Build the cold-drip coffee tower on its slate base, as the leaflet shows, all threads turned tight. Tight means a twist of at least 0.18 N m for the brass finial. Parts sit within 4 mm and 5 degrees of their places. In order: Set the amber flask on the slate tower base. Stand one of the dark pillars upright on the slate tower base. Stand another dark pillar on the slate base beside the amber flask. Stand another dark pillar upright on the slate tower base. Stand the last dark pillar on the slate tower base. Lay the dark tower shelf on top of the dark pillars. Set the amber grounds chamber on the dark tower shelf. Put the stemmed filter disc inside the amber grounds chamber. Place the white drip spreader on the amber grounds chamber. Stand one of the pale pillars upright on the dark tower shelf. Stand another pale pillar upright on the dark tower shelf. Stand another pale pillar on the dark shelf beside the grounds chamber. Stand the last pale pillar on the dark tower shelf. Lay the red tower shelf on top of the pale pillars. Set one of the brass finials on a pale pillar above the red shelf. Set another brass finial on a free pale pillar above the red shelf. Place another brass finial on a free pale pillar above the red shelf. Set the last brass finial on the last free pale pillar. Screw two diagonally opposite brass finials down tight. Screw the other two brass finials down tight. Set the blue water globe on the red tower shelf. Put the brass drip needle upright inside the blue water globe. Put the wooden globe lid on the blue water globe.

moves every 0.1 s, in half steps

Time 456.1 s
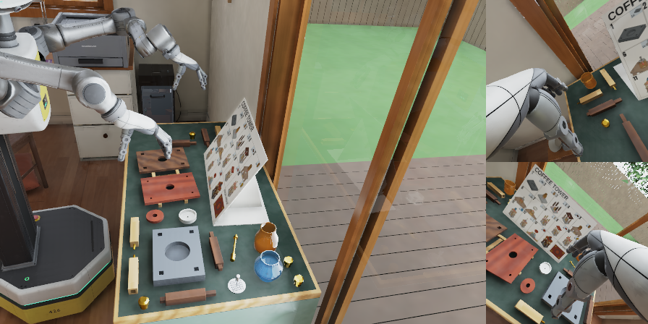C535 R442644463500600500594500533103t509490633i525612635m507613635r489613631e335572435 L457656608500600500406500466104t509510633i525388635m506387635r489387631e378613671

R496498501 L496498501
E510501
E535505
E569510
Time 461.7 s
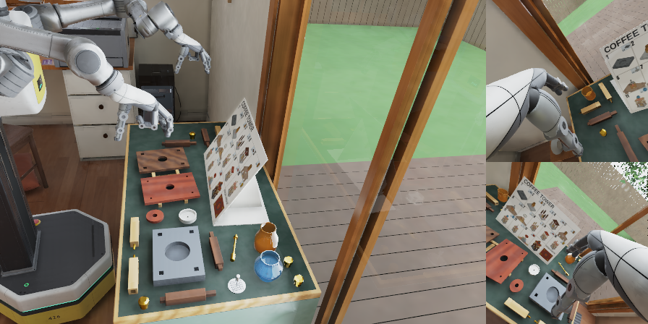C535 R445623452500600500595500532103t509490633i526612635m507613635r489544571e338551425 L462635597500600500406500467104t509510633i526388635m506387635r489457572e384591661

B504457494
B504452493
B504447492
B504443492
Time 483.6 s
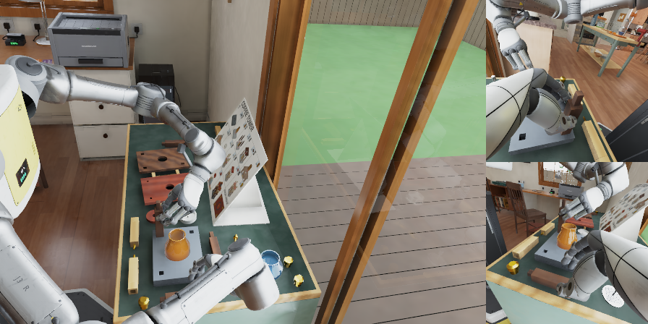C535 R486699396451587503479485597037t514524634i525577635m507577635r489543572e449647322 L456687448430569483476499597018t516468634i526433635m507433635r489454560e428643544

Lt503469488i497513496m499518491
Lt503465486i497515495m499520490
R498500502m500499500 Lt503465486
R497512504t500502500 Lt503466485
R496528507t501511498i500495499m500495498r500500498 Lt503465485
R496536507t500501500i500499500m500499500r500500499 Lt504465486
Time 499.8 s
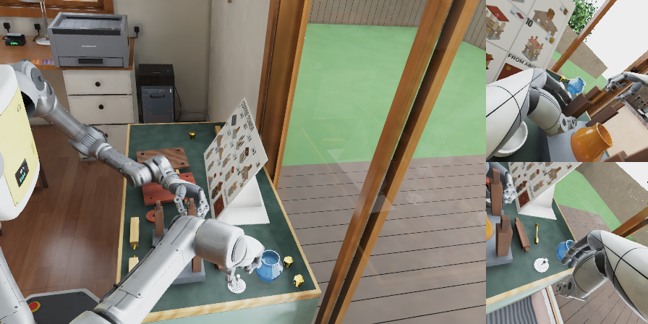C535 R511679393499600499560501580038t514524634i525578635m507578635r489544571e440628305 L477693455514525404401500486022t515470634i526432636m506433635r489454560e369690544

R474530605497536505500t500499500 Li500499500m500499500
R468536626494546507500 Lt500500499
R466538634492554509500 L497498504t500502500i499498500m500498500
R463540637492558509500 L496486522t499505500i499493500m500493500r500501503
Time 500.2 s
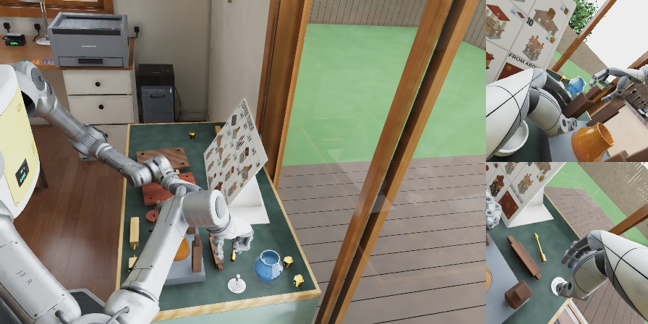C535 R505687419492600497583509555038t514523634i526578635m507578635r489544571e451643322 L477693455514525404401500486025t515471634i525430636m507431636r489454560e369690544

R464540635492556509500 L491474543t499508500i500490499m500490499r500501506
R467540620493546507500 L481470574510498502500t498509500i501489499m500489499r500501506
R472542598495534505500 L469472600524498505500t498510500i501490500m500490500r500501506
R478542559497520504500 L466480617537496508500t498510500i500490500m500490500r500501505
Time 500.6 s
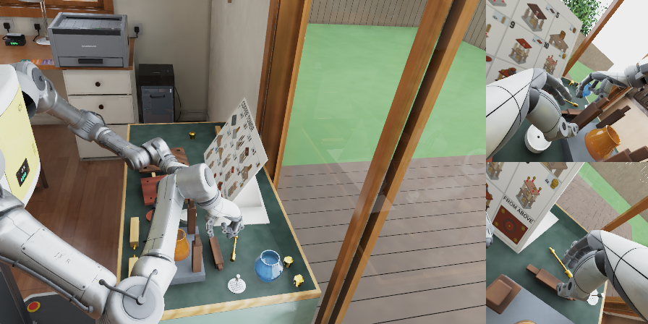C535 R498696442485599496595515527038t514523634i526578635m507578635r489544571e458656350 L473688473515535408401500484050t513483634i526417636m507417635r489456568e365681557

R485540523498510500500 L464488625547496512500t498510500i500490500m500489500r500501504
R491528502 L473492629554494513500t498510500i500489500m500489500
L483494631560494514500t498511500i500489500m500489500e497368583
L491498633564494515500t498511500i500489500m500489501e511368568
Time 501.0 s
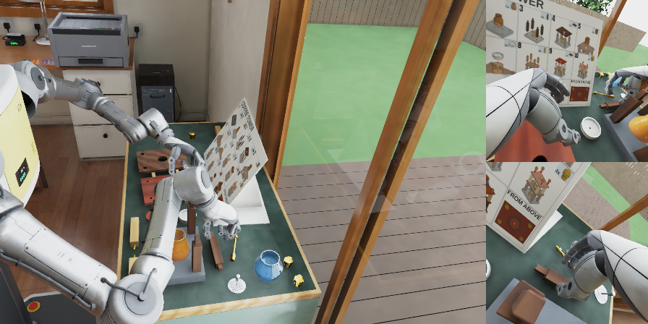C535 R497701443486599496596515524038t514523634i526578635m507578635r489544571e457660354 L468689501514569429402498479077t511496634i526403636m507403635r489456571e360658576

L495502632566494516500t499509500i500491500m500491500
L489504631566494516500t499504500i500495500
L478508626566494516500
R498498498 L460510623562492515500
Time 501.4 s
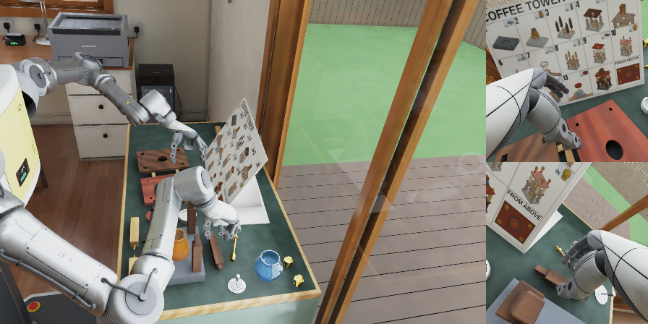C535 R497701443486599496596515524038t514523634i526578635m507578635r489544571e457660354 L464691530507594468404498473090t510502634i526396636m507396635r489456571e360636584

L444516615556494514500
L441516600547496512500e467450512
L445518580535496509500e470458508
L462522553521498506500e477484503
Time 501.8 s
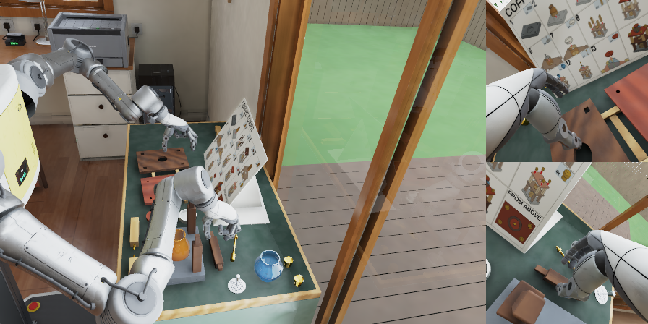C535 R497701443486599496596515524038t514523634i526578635m507578635r489544571e457660354 L453695550501600497405500469090t510502634i526396636m507396635r489456571e353625587

L478528528512498502500e488506500
L490522508e498514498
L496508499502500500500e502510498
hold
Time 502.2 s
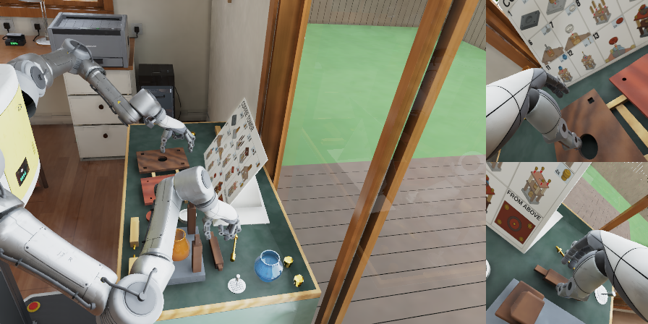C535 R497701443486599496596515524038t514523634i526578635m507578635r489544571e457660354 L451699553500600500405500469090t510502634i526396636m507396635r489456571e351626587

hold
L498498498
hold
L498498498
R499498496 L499498496
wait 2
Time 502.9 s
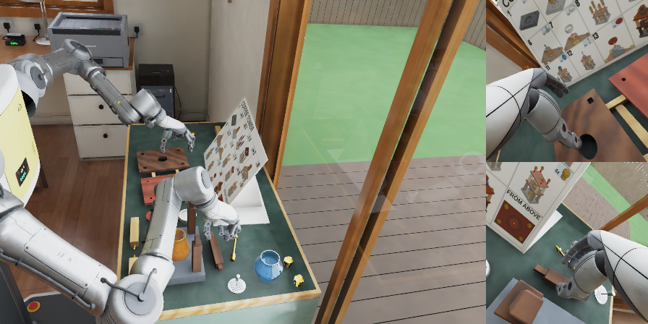C535 R497701443486599496596515524038t514523634i526578635m507578635r489544571e457660353 L451699553500600500405500469090t510502634i526396636m507396635r489456571e351626586

hold
R496516497t500503500i500498500m500498500e500502500
R493532496t501505500i500496500m500496500
R493540494i500496500
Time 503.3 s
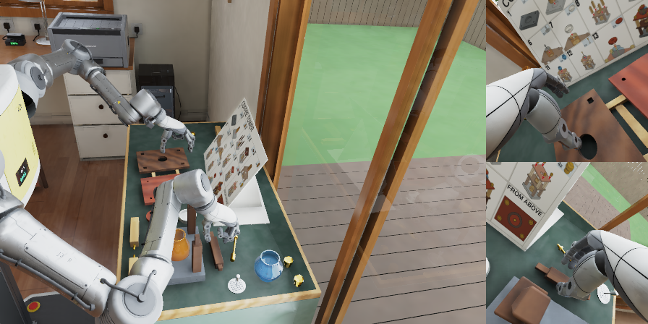C535 R497704443485599495596515524034t514526634i526576635m507576635r489544571e456661353 L451699553500600500405500469090t510502634i526396636m507396635r489456571e351626587

R493534496t501504500i500496500m500496500
R495526497t501504500i500496500m500496500
R495516497i500496500m500496500
Rt501504500i500496500m500496500
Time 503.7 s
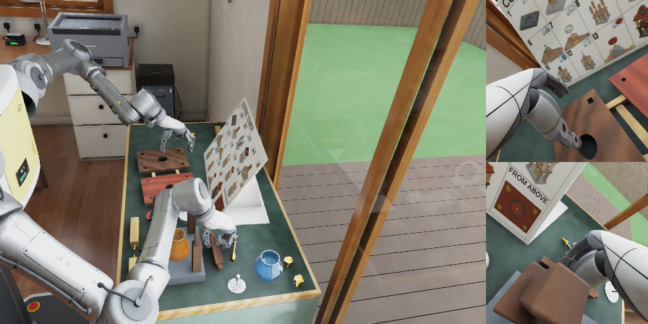C535 R496710443485599496596515524024t515531634i526571635m507571635r489544571e454664353 L451699553500600500405500469090t510502634i526396636m507396635r489456571e351626587

R498500498i500496500m500496500
Rt500500499i499500500m500501500
Rt501513496i499495498m500495498r500500499
R498500498t503526491i498489496m500489495r500500497
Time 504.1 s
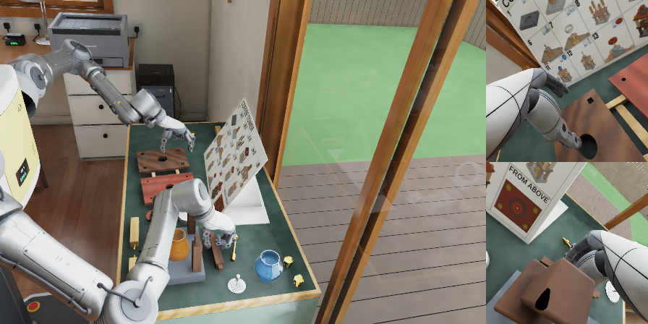C535 R496710443486599496596515524021t516532634i525569635m507570635r489544571e454664352 L451699553500600500405500469090t510502634i526396636m507396635r489456571e351626587

R498498498t504533487i498484494m499484493
R500488498t503531487r500500497
R502474498t503531487i498483494m499484493r500500497
R506452501t503530487r500500497
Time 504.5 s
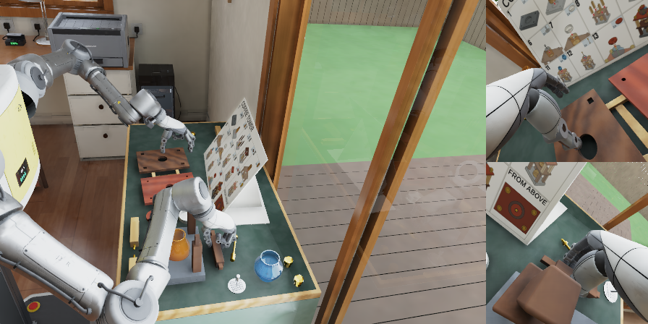C535 R496708443486599496596515524018t516535633i525569635m507569635r489544567e455663352 L451699553500600500405500469090t510502634i526396636m507396635r489456571e351626587

R506434501500500502500t503530487r500500497
R508406502502500502500t503530487r500501497e531452506
R506382499503498505500t502530487r500501497e536438503
R503368496512494519500t502530487r500501497
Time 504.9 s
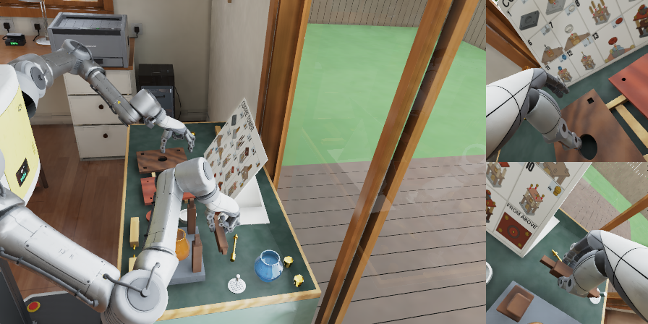C535 R498690443484599497595516525018t516535633i525569635m507569635r489545563e460654353 L451699553500600500405500469090t510502634i526396636m507396635r489456571e351626587

R493368493525490536500t502530488r500501498
R478374487537488547500t502530488
R464384476545486548500t502530488r500502499
R453404451552488545500t502530488
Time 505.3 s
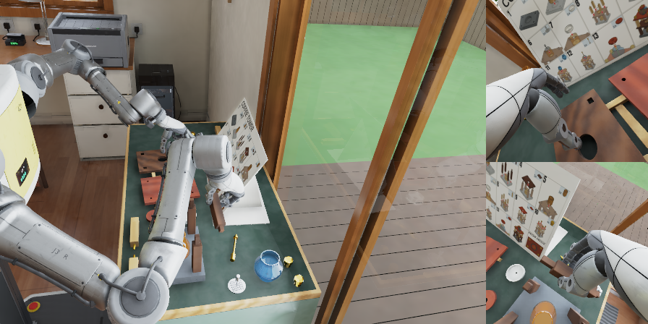C535 R493664442456589517585535539018t516535633i525569635m507569635r489546561e462646347 L451699553500600500405500469090t510502634i526396636m507396635r489456571e351626587

R450428426559492541500t502530488 L498496498
R453454402562498535500t502530488
R458474387565504532500t502530488
R460492379568510526500t502530488
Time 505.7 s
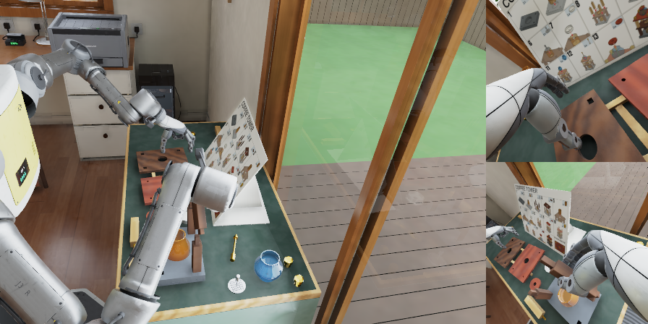C535 R482652426437561548576534556018t516534633i525569635m507569635r489547560e446656325 L451699553500600500405500469090t510502634i526396636m507396635r489456571e351626587

R458508379567516520500t502530488e339596418
R447536391565524513500t502530488e313612447
R434564415562530509500t502530488
R430594463556534504500t502530488
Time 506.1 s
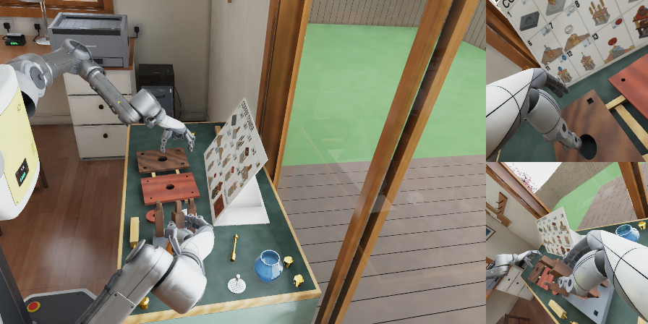C535 R472657406443526578582515555018t516534633i525569635m507569635r489547560e409678313 L451699552500600500405500469090t510502634i526396636m507396635r489456571e351626587

R435610507547534501500t502530488
R449606528535530501500t502530488
R464590525525524499500t502530488
R481568514515514499500t502530488
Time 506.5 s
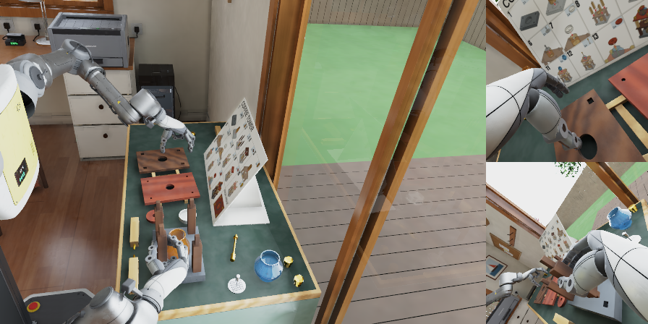C535 R462677409462503592592501538018t516534633i525569635m507569635r489547560e376696327 L451699553500600500405500469090t510502634i526396636m507396635r489456571e351626586

R489548504506508499500t501530488
R496524499t501530488
Rt501530488
Rt501530488
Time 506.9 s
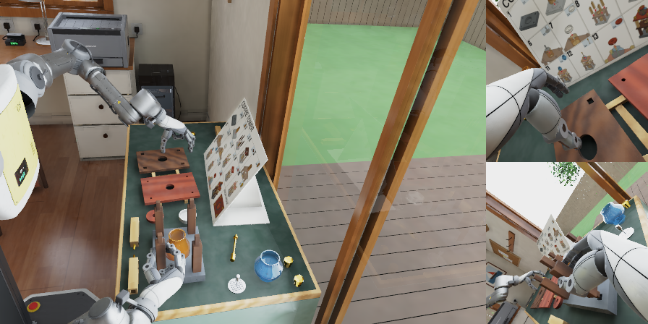C535 R461683410465500594594500535018t516534633i525569635m507569635r489547560e371698331 L452699552500600500405500469090t510502634i526396636m507396635r489456571e351626586

Rt501530488
R498500500t501530488
R496504499500504500500t501530488
R494506499500508498500t501530488
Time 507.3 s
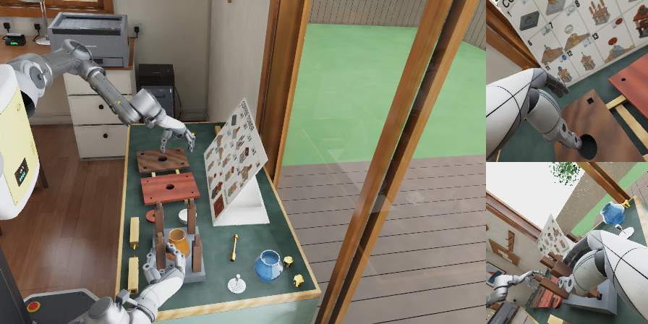C535 R461684410466500594594500534018t516534633i525569635m507569635r489547560e370698331 L452699553500600500405500469090t510502634i526396636m507396635r489456571e351626586

R494508501t501530488
R496510499500504500500t501530488
R498512500t501530488
R498512498500500500500t501530488
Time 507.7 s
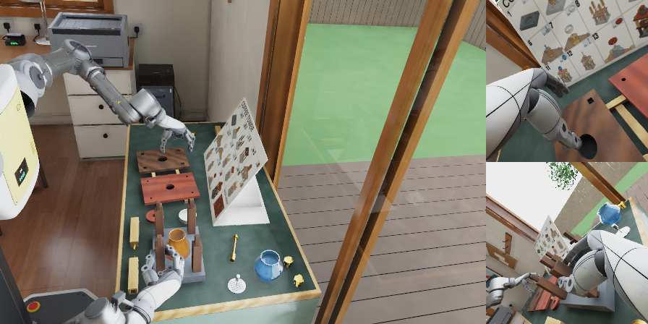C535 R461686411469501595595500531018t516534633i525569635m507569635r489547560e367698332 L451699553500600500405500469090t510502634i526396636m507396635r489456571e351626586

R498510498500496500500t501530488
R500510498t501530488
R500510500500496500500t501530488i498484495
R498508500t501530488
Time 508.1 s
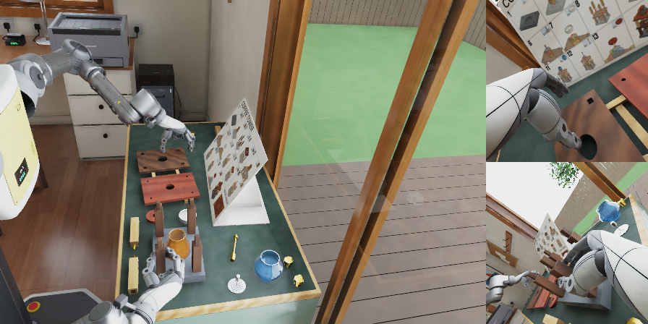C535 R461688411467500594594500533018t516534633i525569635m507569635r489547560e369698332 L452699553500600500405500469090t510502634i526396636m507396635r489456571e351626586

Rt500530488
R498502498t500530487
Rt500530487
R498500498t500530487
Rt500530488
Rt500529488
Rt500529488
Rt500530488
R498498498t500530488
Rt500529488
